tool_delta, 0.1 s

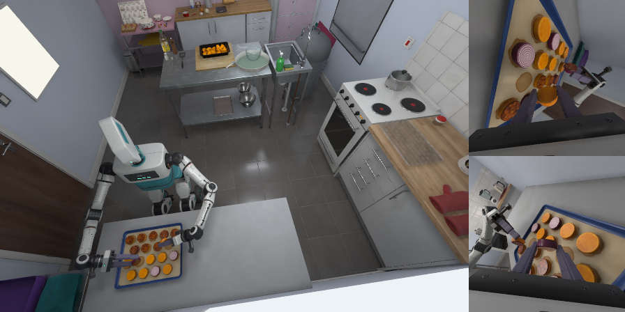R -659 1263 115, 84 54 7, -43 75 -50, 51. L -503 1263 208, -87 47 -13, -36 -79 -50, 51. Base. Camera 2138, -4 83 55, 100 5 0

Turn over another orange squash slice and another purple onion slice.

R496508507500500442497 L505491506498498441497 B500500500
